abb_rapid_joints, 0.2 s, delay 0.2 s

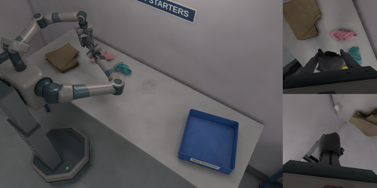R joints 72 35 -85 104 106 2 118, 678 82 319, 38 93 0, -81 33 -49, 4. L joints 100 21 -89 79 98 -96 126, 684 96 300, -1 0 -100, 93 -38 0, 88. Torso joints 756. Base. Camera -326 -1199 1565, 51 36 -78, 59 -81 2
T_ROB_R: MoveAbsJ [72.5,34.9,-85.3,104.1,106.5,2.1,118.5], vmax, fine, tool0;
T_ROB_R: g_MoveTo 4.3;
T_ROB_L: MoveAbsJ [99.8,21.3,-89.1,79.1,98.3,-95.9,126.0], vmax, fine, tool0;
T_ROB_L: g_MoveTo 88.2;
Set_torso [755.8];
Set_base [0.0,0.0,0.0];

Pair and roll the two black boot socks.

T_ROB_R: MoveAbsJ [72.5,34.9,-85.3,104.1,106.4,2.1,118.4], vmax, fine, tool0;
T_ROB_R: g_MoveTo 0.0;
T_ROB_L: MoveAbsJ [99.9,21.4,-89.1,79.5,98.1,-95.7,126.3], vmax, fine, tool0;
T_ROB_L: g_MoveTo 82.2;
Set_base [0.0,-0.1,0.0];
